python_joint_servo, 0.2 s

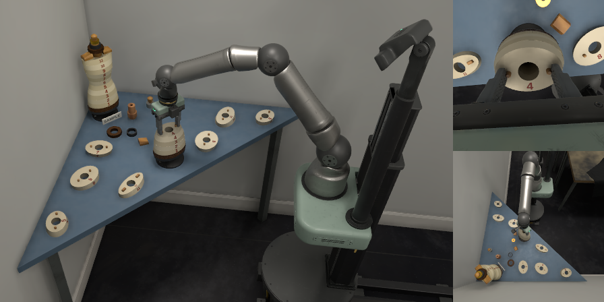R joints 17 35 11 82 -7 63 40, 618 -103 161, 0 0 -100, -71 -70 0, 66. Torso joints 393. Base. Camera 352 1249 1364, 3 -72 -69, -99 -9 6
arm.servo_j([0.300, 0.615, 0.188, 1.432, -0.123, 1.104, 0.703])
arm.gripper.move(0.066)
torso.move(0.393)
base.move(0.000, 0.000, 0.000)

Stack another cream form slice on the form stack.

arm.gripper.move(0.081)
